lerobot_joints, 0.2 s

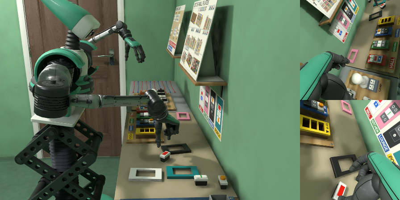R joints 86 84 -86 113 105 -49 -34, 457 -281 80, -1 1 -100, 58 81 0, 41, tips 15 9 124, 15 85 126, 7 44 74, -10 40 66, -21 39 59. L joints 100 113 -60 124 125 -82 -27, 320 369 303, 2 0 -100, -71 70 -1, 96, tips 15 12 123, 21 -106 124, 4 -106 125, -13 -107 122, -28 -104 102. Torso joints 219. Base. Camera 369 -1270 546, 3 96 -29, 100 -3 0
{"right_j1.pos": 85.6, "right_j2.pos": 84.2, "right_j3.pos": -86.1, "right_j4.pos": 113.2, "right_j5.pos": 105.3, "right_j6.pos": -49.4, "right_j7.pos": -33.7, "right_grip.pos": 42, "right_thumb_x.pos": 15.0, "right_thumb_y.pos": 8.8, "right_thumb_z.pos": 124.4, "right_index_x.pos": 14.8, "right_index_y.pos": 84.9, "right_index_z.pos": 125.9, "right_middle_x.pos": 6.6, "right_middle_y.pos": 43.9, "right_middle_z.pos": 74.4, "right_ring_x.pos": -10.2, "right_ring_y.pos": 40.1, "right_ring_z.pos": 65.7, "right_little_x.pos": -21.1, "right_little_y.pos": 39.3, "right_little_z.pos": 59.2, "left_j1.pos": 100.3, "left_j2.pos": 113.2, "left_j3.pos": -60.5, "left_j4.pos": 124.1, "left_j5.pos": 125.2, "left_j6.pos": -81.7, "left_j7.pos": -27.5, "left_grip.pos": 100, "left_thumb_x.pos": 15.0, "left_thumb_y.pos": 12.0, "left_thumb_z.pos": 123.1, "left_index_x.pos": 21.1, "left_index_y.pos": -105.7, "left_index_z.pos": 124.2, "left_middle_x.pos": 4.0, "left_middle_y.pos": -106.2, "left_middle_z.pos": 125.3, "left_ring_x.pos": -12.5, "left_ring_y.pos": -106.9, "left_ring_z.pos": 121.5, "left_little_x.pos": -28.1, "left_little_y.pos": -104.4, "left_little_z.pos": 102.2, "t1.pos": 218.9, "forward.pos": 0.0, "left.pos": 0.0, "turn_left.pos": 0.0}

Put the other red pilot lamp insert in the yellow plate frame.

{"right_j1.pos": 84.1, "right_j2.pos": 84.5, "right_j3.pos": -86.6, "right_j4.pos": 111.5, "right_j5.pos": 105.5, "right_j6.pos": -47.4, "right_j7.pos": -35.2, "right_grip.pos": 42, "right_thumb_x.pos": 14.9, "right_thumb_y.pos": 8.9, "right_thumb_z.pos": 124.4, "right_index_x.pos": 14.8, "right_index_y.pos": 84.7, "right_index_z.pos": 125.9, "right_middle_x.pos": 6.6, "right_middle_y.pos": 43.5, "right_middle_z.pos": 74.0, "right_ring_x.pos": -10.3, "right_ring_y.pos": 40.0, "right_ring_z.pos": 65.7, "right_little_x.pos": -21.5, "right_little_y.pos": 39.3, "right_little_z.pos": 58.6, "left_j1.pos": 100.3, "left_j2.pos": 113.3, "left_j3.pos": -60.5, "left_j4.pos": 124.1, "left_j5.pos": 125.2, "left_j6.pos": -81.7, "left_j7.pos": -27.5, "left_grip.pos": 100, "left_thumb_x.pos": 15.0, "left_thumb_y.pos": 12.0, "left_thumb_z.pos": 123.1, "left_index_x.pos": 21.1, "left_index_y.pos": -105.7, "left_index_z.pos": 124.2, "left_middle_x.pos": 4.0, "left_middle_y.pos": -106.2, "left_middle_z.pos": 125.3, "left_ring_x.pos": -12.5, "left_ring_y.pos": -106.9, "left_ring_z.pos": 121.5, "left_little_x.pos": -28.1, "left_little_y.pos": -104.4, "left_little_z.pos": 102.2, "t1.pos": 218.9, "forward.pos": 0.1, "left.pos": 0.0, "turn_left.pos": 0.0}
